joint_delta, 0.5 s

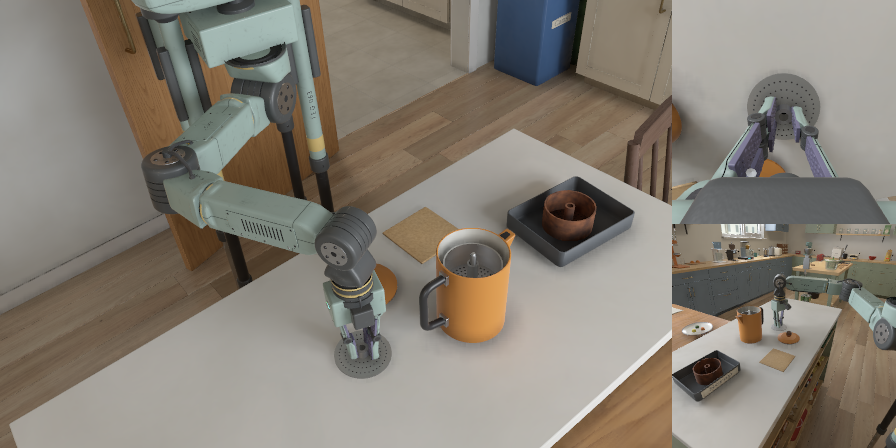R joints 50 97 -88 85 -83 92 -136, 797 -71 24, 0 0 -100, -14 -99 0, 19. Torso joints 607. Base. Camera 1391 -292 854, -71 25 -66, 42 90 -12

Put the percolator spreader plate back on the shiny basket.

R486570557453559571484481 B500500500
